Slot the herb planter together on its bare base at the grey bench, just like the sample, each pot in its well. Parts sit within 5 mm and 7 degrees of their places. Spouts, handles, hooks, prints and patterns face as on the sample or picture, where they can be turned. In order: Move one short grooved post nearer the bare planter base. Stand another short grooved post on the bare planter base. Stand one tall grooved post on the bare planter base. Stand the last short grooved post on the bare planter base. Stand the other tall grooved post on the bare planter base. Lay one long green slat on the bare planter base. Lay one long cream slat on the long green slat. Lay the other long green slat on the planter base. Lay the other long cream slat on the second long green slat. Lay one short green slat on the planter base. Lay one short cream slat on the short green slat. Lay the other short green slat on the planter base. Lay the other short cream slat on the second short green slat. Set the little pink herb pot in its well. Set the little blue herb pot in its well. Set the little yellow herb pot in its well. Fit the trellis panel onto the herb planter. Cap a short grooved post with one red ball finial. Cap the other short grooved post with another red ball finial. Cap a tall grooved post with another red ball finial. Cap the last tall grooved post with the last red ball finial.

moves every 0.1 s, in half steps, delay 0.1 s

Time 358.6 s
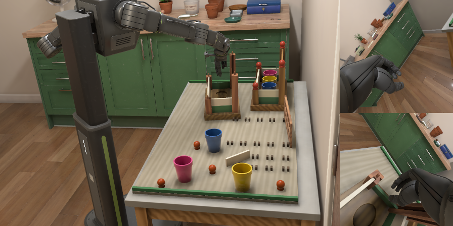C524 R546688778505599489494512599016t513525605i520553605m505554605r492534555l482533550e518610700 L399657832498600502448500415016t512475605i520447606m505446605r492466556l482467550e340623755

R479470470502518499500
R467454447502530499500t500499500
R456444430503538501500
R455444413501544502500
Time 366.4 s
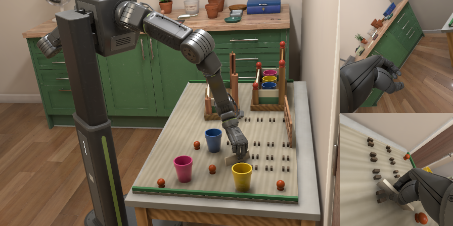C524 R548710607493600496547500412003t513529605i518544604m504545605r492534555l482533550e515598611 L399657832498600502448500415016t512475605i520447606m505446605r492466556l482467550e340623755

R498460501
R498444501
R500442500
R500458500
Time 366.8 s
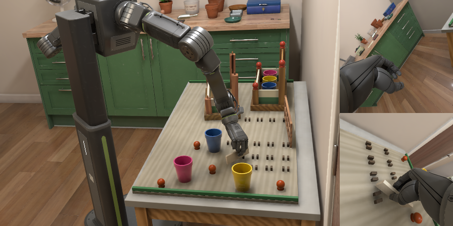C524 R548705607493600496547500412003t512529605i518544604m504546606r492534555l482533550e513594608 L399657832498600502448500415016t512475605i520447606m505446605r492466556l482467550e340623755

hold
hold
R500498500
hold
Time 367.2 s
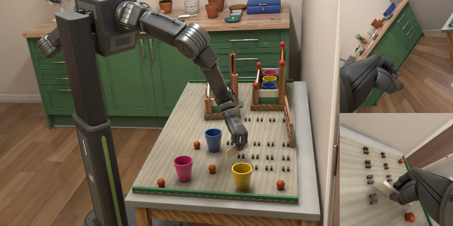C524 R548699607493600496547500412003t512529605i518544604m504546606r492534555l482533550e511591605 L399657832498600502448501415016t512475605i520447606m505446605r492466556l482467550e340623755

R499496503500498500500
R501486517500492500500
R504474538501484502500
R505458564503472501500
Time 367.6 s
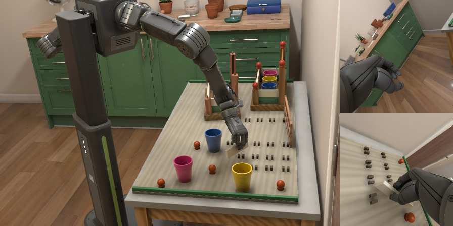C524 R548699608493600496548500412003t512529605i518544604m504546606r492534555l482533550e511591605 L399657832498600502448500415016t512475605i520447606m505446605r492466556l482467550e340623755

R503448582504462498500
R500442595505456497500
R497444598507456497500
R493446600510454498500
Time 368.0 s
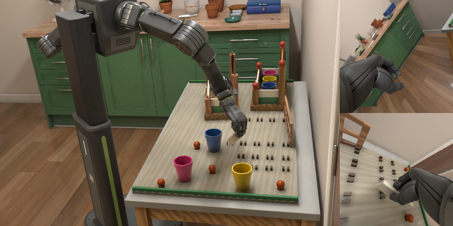C524 R549690621494600496565501424003t512529605i518544604m504546606r492534555l482533550e509588602 L399657832498600502448500415016t512475605i520447606m505446605r492466556l482467550e340623755

R491450599512456497500
R486452599512456497500
R485456600514456498500
R483458601514456498500
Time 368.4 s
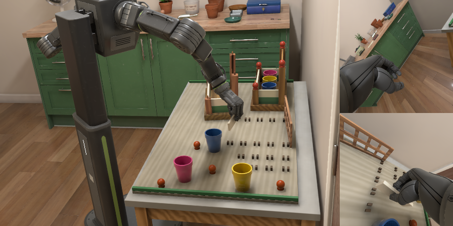C524 R548681639496600501583504445003t512529605i518544604m504546606r492534555l482533550e507585601 L399657832498600502448500415016t512475605i520447606m505446605r492466556l482467550e340623755

R479462602515456500500
R476464601513456500500
R475466602512456503500
R475470604512456503500
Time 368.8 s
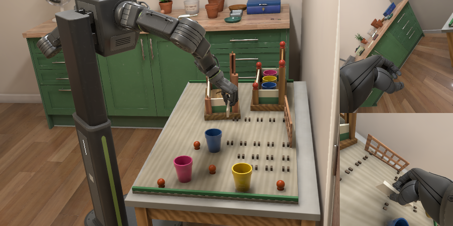C524 R545674657496600508595507470003t512529605i518544604m504546606r492534555l482533550e508585601 L399657832498600502448500415016t512475605i520447606m505446605r492466556l482467550e340623755

R474472607510454502500e530506526
R471474608508454503500e537508538
R472476610505454502500e543510546
R471480613503454501500e548516555
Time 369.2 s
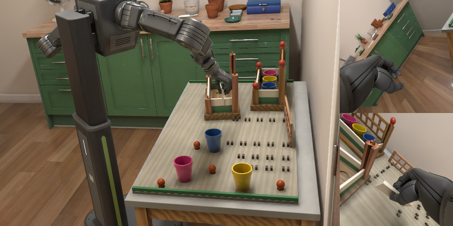C524 R539668679490599512600509502003t512529605i518544604m504546606r492534555l482533550e515587608 L399657832498600502448500415016t512475605i520447606m505446605r492466556l482467550e340623755

R471482613500454500500e552514564
R471484613497456499500
R471488613495456498500
R473490614494456496500
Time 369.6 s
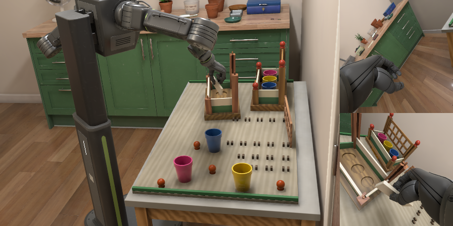C524 R535666697488599509596509526003t512529605i518544604m504546606r492534555l482533550e522589617 L399657832498600502448500415016t512475605i520447606m505446605r492466556l482467550e340623755

R474492616493456494500e548510603
R478496614491456491500e543506612
R480500613490456489500
R483502611490456487500t500503500i499500500m499499499
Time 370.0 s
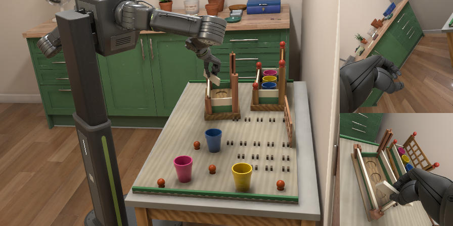C524 R531665717490599500586509551003t512529605i518544604m504546606r492534555l482533550e531591636 L399657832498600502448500415016t512475605i520447606m505446605r492466556l482467550e340623755

R485504611491458486500t500504500
R491508610493458485500t501507499i498499501m499498498e511502609
R495512608493458485500t502510498i499497500m499497498e504500608
R503516607495458485500t502511497i499494499m500496498e497502603
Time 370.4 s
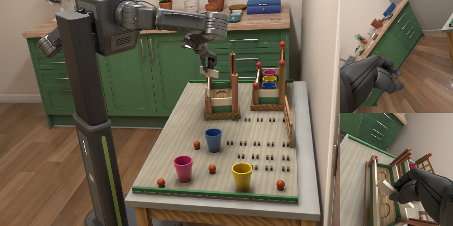C524 R529666740500600492568506573005t512529605i517547606m503547605r492534555l482533550e535592661 L399657832498600502448500415016t512475605i520447606m505446605r492466556l482467550e340623755

R508518607495458485500t502511496i500491497e490504602
R518522606498456486500e486504593
R528526604499456487500e480504591
R539530599499456489500
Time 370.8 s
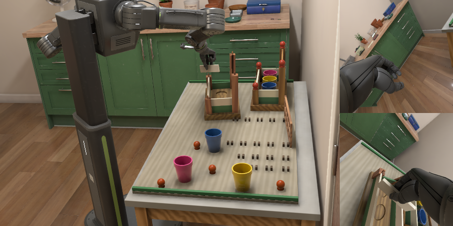C524 R530669757510599489549505587004t513530605i516546606m502546605r492534555l482533550e534593675 L399657832498600502448500415016t512475605i520447606m505446605r492466556l482467550e340623755

R545530592500458491500
R543528573501464493500
R536520554504472494500
R522510529503484497500
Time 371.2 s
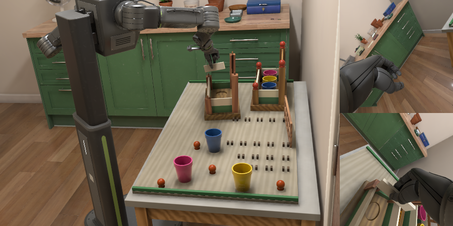C524 R538675775518598492523504597004t513530605i516546606m502546605r492534555l482533550e528594691 L399657832498600502448500415016t512475605i520447606m505446605r492466556l482467550e340623755

R511504510
R504500500502498499500
hold
hold
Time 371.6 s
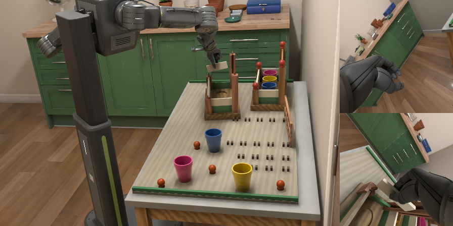C524 R541676778520598494518503598004t513530605i516546606m502546605r492534555l482533550e527595693 L399657832498600502448500415016t512475605i520447606m505446605r492466556l482467550e340623755

hold
hold
R497498495
R498498492
hold
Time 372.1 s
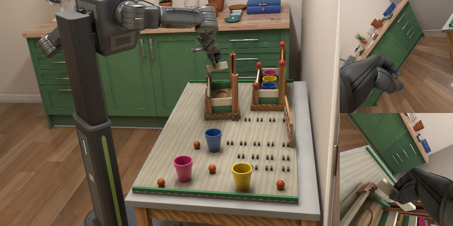C524 R541676778520598494518502598004t513530605i516546606m502546605r492534555l482533550e527595693 L399657832498600502448500415016t512475605i520447606m505446605r492466556l482467550e340623755

hold
hold
R499500498503496505500
R499500498504490509500
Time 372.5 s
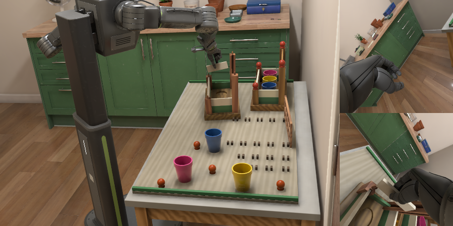C524 R541676778519598494518502598004t513530605i516546606m502546605r492534555l482533550e528595692 L399657832498600502448500415016t512475605i520447606m505446605r492466556l482467550e340623755

R498498496508482516500
R498498496509476520500e504492494
R501496497511478519500
R502496499509484514500e501508493
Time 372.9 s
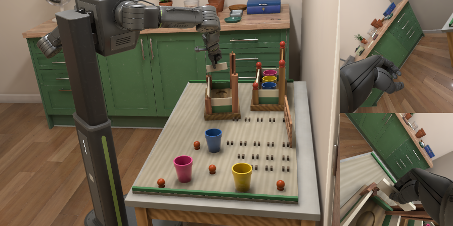C524 R540677778510599500507500600004t513530605i516546606m502546605r492534555l482533550e528594691 L399657832498600502448500415016t512475605i520447606m505446605r492466556l482467550e340623755

R501498497506492508500
hold
R498498496501498502500
hold
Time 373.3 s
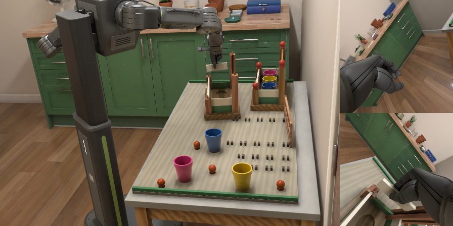C524 R540676778505600504502496600004t513530605i516546606m502546605r492534555l482533550e528595690 L399657832498600502448500415016t512475605i520447606m505446605r492466556l482467550e340623755

hold
hold
R501500497
R505502496
R507504497
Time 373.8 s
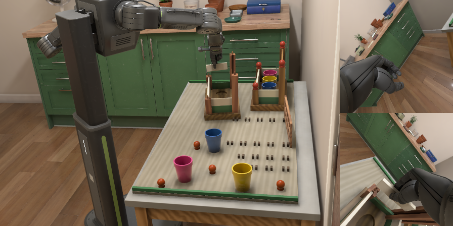C524 R540676778505600503501497600004t513530605i516546606m502546605r492534555l482533550e528596690 L399657832498600502448500415016t512475605i520447606m505446605r492466556l482467550e340623755

R507504497
R509504496
R507504497
hold
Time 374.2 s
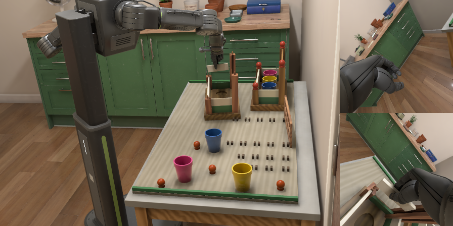C524 R542677778505600503501497600004t513530605i516546606m502546605r492534555l482533550e528598690 L399657832498600502448500415016t512475605i520447606m505446605r492466556l482467550e340623755

hold
hold
R500500496
R503500497500498500500
R505500496
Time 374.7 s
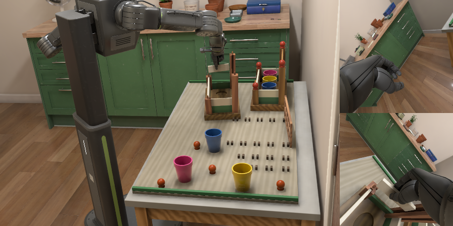C524 R543678778505600503501497600004t513530605i516546606m502546605r492534555l482533550e528598690 L399657832498600502448500415016t512475605i520447606m505446605r492466556l482467550e340623755

hold
R503498497
hold
hold
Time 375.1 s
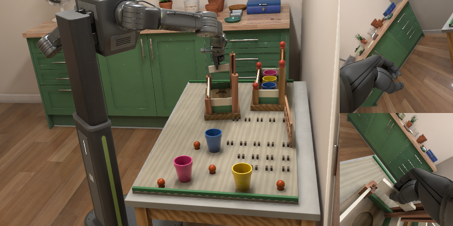C524 R543678778505600503500497600004t513530605i516546606m502546605r492534555l482533550e528599690 L399657832498600502448500415016t512475605i520447606m505446605r492466556l482467550e340623755

R501500497
R501500497502498499500
R503498497
R503498497500500500500
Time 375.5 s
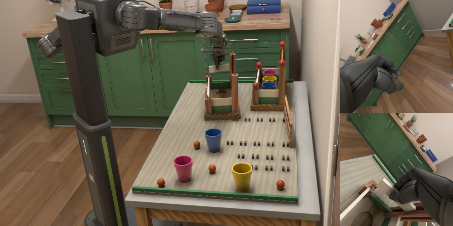C524 R544678778505600503500497600004t513530605i516546606m502546605r492534555l482533550e528600690 L399657832498600502448500415016t512475605i520447606m505446605r492466556l482467550e340623755

R503498497
R503498497
hold
R501498497
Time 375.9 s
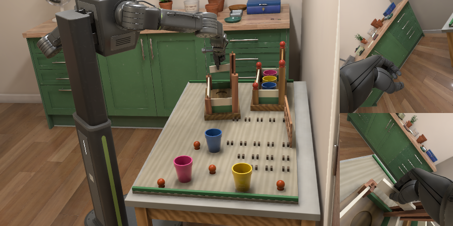C524 R544678777505600503500497600004t513530605i516546606m502546605r492534555l482533550e528600689 L399657832498600502448500415016t512475605i520447606m505446605r492466556l482467550e340623755

hold
hold
R502500499501500506500
R502504499503502512500
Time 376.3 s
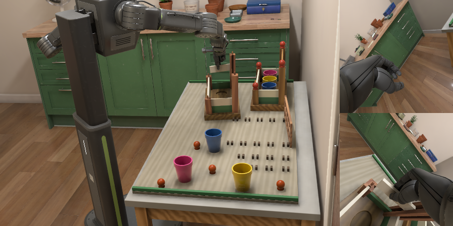C524 R545678778504600503500497600004t513530605i516546606m502546605r492534555l482533550e527601689 L399657832498600502448500415016t512475605i520447606m505446605r492466556l482467550e340623755

R501512497
R500516496
R498518496501500502500
R499518498
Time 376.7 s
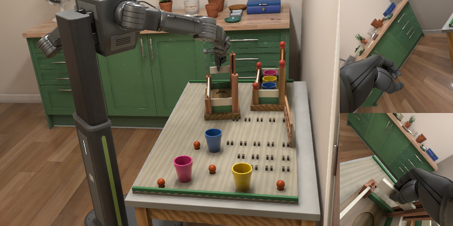C524 R545680778499600504501496600003t513530605i516546606m502546605r492534555l482533550e526604689 L399657832498600502448500415016t512475605i520447606m505446605r492466556l482467550e340623755

R499516498
R498514496
R498508496
R500504496500498500500
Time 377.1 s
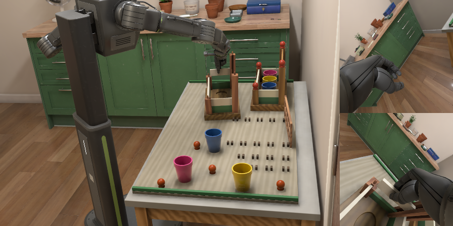C524 R545684778499600504501496600003t513530605i516546606m502546605r492534555l482533550e524607690 L399657832498600502448500415016t512475605i520447606m505446605r492466556l482467550e340623755

R501502497500500500500
R499502498500502500500
R499504498
R498504496500500500500
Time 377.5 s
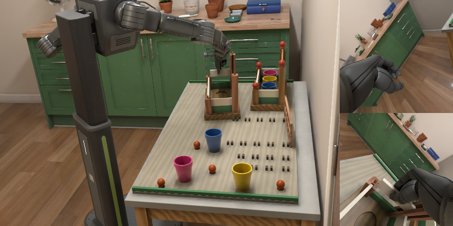C524 R545684778499600504501496600004t513530605i516546606m502546605r492534555l482533550e524608691 L399657832498600502448500415016t512475605i520447606m505446605r492466556l482467550e340623755

R498508496
R497508497
hold
hold
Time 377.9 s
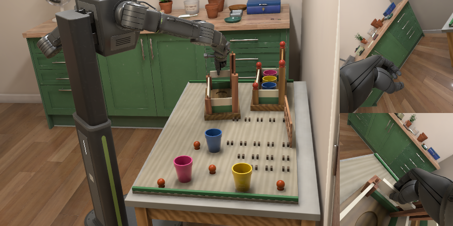C524 R545686778499600504501496600004t513530605i516546606m502546605r492534555l482533550e523609691 L399657832498600502448500415016t512475605i520447606m505446605r492466556l482467550e340623755

hold
R501516497
R501534497500502500500
R499542498
R499534498
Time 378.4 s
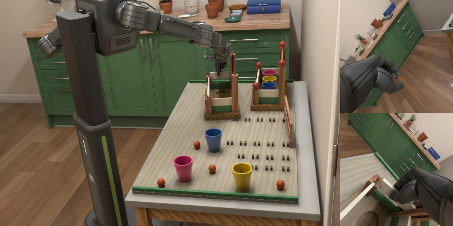C524 R545689778499600504501496600004t513530605i516546606m502546605r492534555l482533550e522611692 L399657832498600502448500415016t512475605i520447606m505446605r492466556l482467550e340623755

R499522498
hold
R501502497501500497500
Rt500503499m502500501
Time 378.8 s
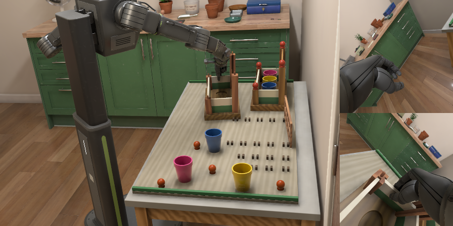C524 R545693778499600504502496600003t513529605i516545606m502546605r492534555l482533550e518615694 L399657832498600502448500415016t512475605i520447606m505446605r492466556l482467550e340623755

Rt500504499
Rt500504499i500494498
Rt500502500i500499500m499500500
Rt500501500i500501500m499500499
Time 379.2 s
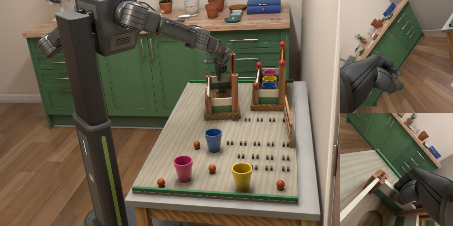C524 R545694778500600504502496600005t512528605i517545606m504546606r492534555l482533550e518615694 L399657832498600502448500415016t512475605i520447606m505446605r492466556l482467550e340623755

Rt500500499i500502500m498501499
Rt500499500i499502500m499502500
Rt500498500i499503500m499503500
Rt500495500i499507500m500506500
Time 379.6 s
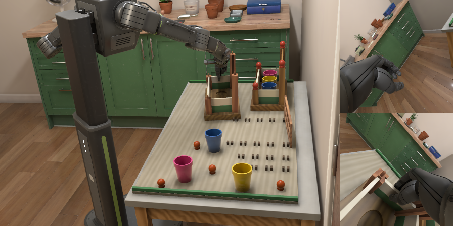C524 R545694778500600504502496600008t512527605i516548606m502547605r492534555l482533550e518615694 L399657832498600502448500415016t512475605i520447606m505446605r492466556l482467550e340623755

Rt500498500i502506500m501505500
Rt500499499m502504500
Rm502502500
Ri502500499m502501500
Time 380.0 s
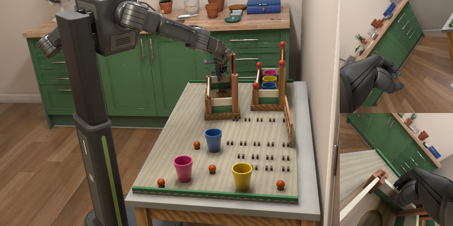C524 R545694778500600504502496600016t512524604i518554606m504553605r492534555l482533550e518615694 L399657832498600502448500415016t512475605i520447606m505446605r492466556l482467550e340623755

hold
Ri502500500
Rt500501500
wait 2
R499474498t500497500i500503499m500503500e519474493
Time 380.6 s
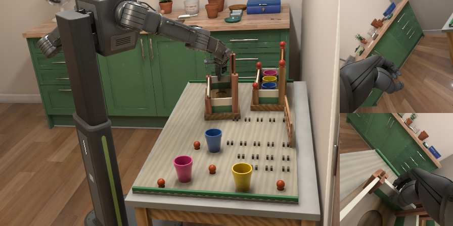C524 R545694778500600504502496600016t512525604i520554606m505553605r492534555l482533550e518615694 L399657832498600502448500415016t512475605i520447606m505446605r492466556l482467550e340623755

R498448496t500491500i500509499m500509500e535454481
R497424488500502500500t500486500i500514500m500514500e551430468
R491420476501504502500t500483500i500517500m500517500e554420455
R478438442501510502500t500482500i500517500m500517500e557406438
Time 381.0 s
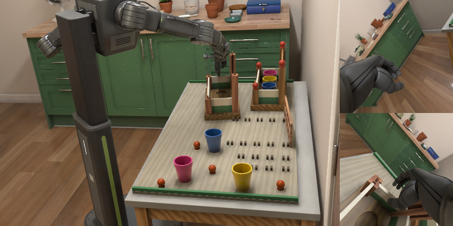C524 R545685777500600504503496600037t512515604i520565605m505564605r492534555l482533550e523608691 L399657832498600502448500415016t512475605i520447606m505446605r492466556l482467550e340623755

R463462405503516505500t500482500i500517500m500518500e554414418
R450480378502520510500t500484499i500513500m500516500e544450385
R443486368507522515500e527500353
R448486368509522515500i500505499
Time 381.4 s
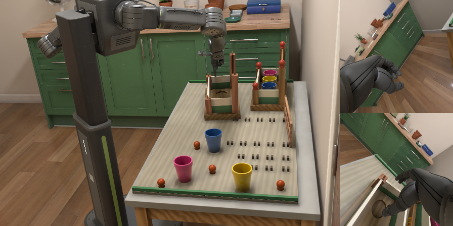C524 R537678759497600507514494599080t512492604i520586605m505587606r492534555l482533550e534595670 L399658832498600502448500415016t512475605i520447606m505446605r492466556l482467550e340623755

R452484368513522514500
R456486366514520516500
R459486365516520515500
R462488366517520517500
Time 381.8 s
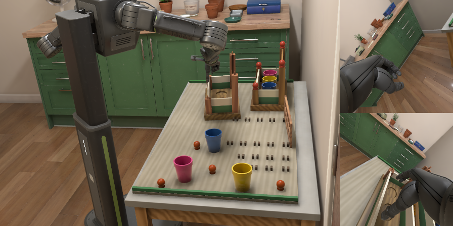C524 R529675736489598516528487595080t512491603i520588604m505589605r492534555l482533550e530601640 L399657832498600502448500415016t512475605i520447606m505446605r492466556l482467550e340623755

R464488365517520517500
R467490361516520515500
R470490364515520513500
R477492383511516510500
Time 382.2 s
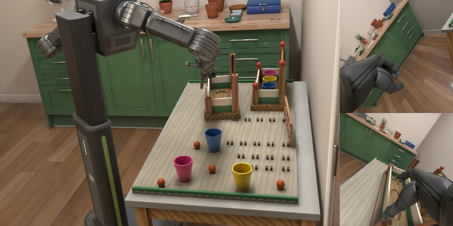C524 R523673712484595528541481589080t512491603i520589604m505589605r492534555l482533550e518599615 L399657832498600502448500415016t512475605i520447606m505446605r492466556l482467550e340623755

R482494409508512507500
R488496426507510506500
R489498434506510504500
R491498442503510503500
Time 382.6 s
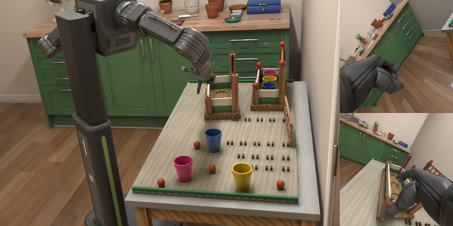C524 R520671699482593533548478585080t512491603i520589604m505589605r492534555l482533550e510595605 L399657832498600502448500415016t512475605i520447606m505446605r492466556l482467550e340623755

R493500452501508502500
R493500461501506502500e480480481
R496500467501506502500
R493498470503504501500
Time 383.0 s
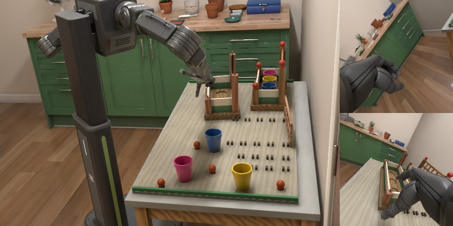C524 R519671690483592535552478582080t512491603i520589604m505589605r492534555l482533550e503590599 L399657832498600502448500415016t512475605i520447606m505446605r492466556l482467550e340623755

R492498473503504501500
R494500468503506501500
R497500466500506500500
R498498461500506500500
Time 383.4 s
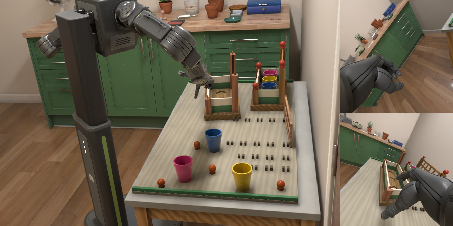C524 R518671685483591537555477581080t512491603i520589604m505589605r492534555l482533550e497590595 L399657832498600502448500415016t512475605i520447606m505446605r492466556l482467550e340623755

R496496449500508500500e400530460
R493498428499514498500e340558455
R493502409495518498500e310568465
R490506392492520497500e297570490
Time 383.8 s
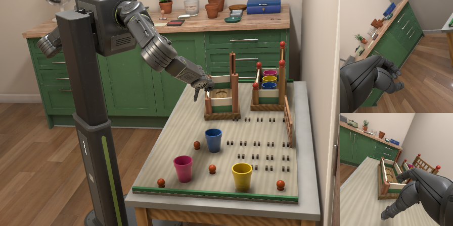C524 R517671674486591538560477577080t512491603i520589604m505589605r492534555l482533550e473598588 L399657832498600502448500415016t512475605i520447606m505446605r492466556l482467550e340623755

R486508379490524498500e303564517
R484512371488526497500e320554535
R482514370483528497500e347540545
R480518371479526497500e375530549
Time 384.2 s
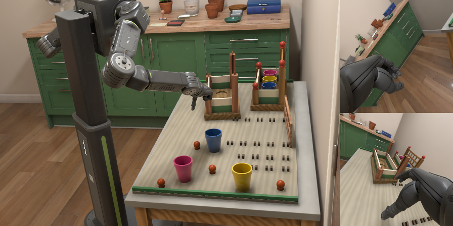C524 R514672651493594533571481568080t512491603i520589604m505589605r492534555l482533550e440608592 L399657832498600502448501415016t512475605i520447606m505446605r492466556l482467550e340623755

R476520372477528498500e397520550
R474524373477528498500e412520552
R471526375475528498500e422530560
R467528376475528498500e434544568
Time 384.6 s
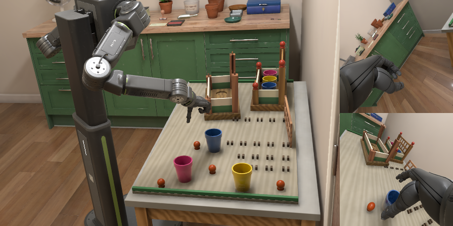C524 R510676627499598520582489556080t512491603i520589604m505589605r492534555l482533550e423612602 L399657832498600502448501415016t512475605i520447606m505446605r492466556l482467550e340623755

R464530380476528500500e448542564
R460532380478526501500e464524545
R458532381481526502500
R459532382485526500500
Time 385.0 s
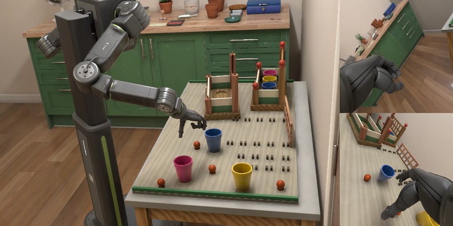C524 R503681608500600508590496544080t512491603i520589604m505589605r492534555l482533550e416617610 L399657832498600502448501415016t512475605i520447606m505446605r492466556l482467550e340623755

R458534385487524501500
R464528402491520500500
R474522424494516501500
R487514458
